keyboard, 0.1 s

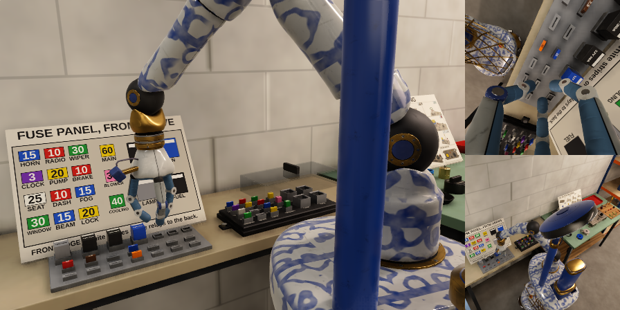R -170 291 712, 1 100 0, -47 0 88, 25, tips 0 -21 147, 18 10 146, -18 10 146. Base. Camera 376, -1 22 97, 100 3 0

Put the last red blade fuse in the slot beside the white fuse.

> a21 s11 x1
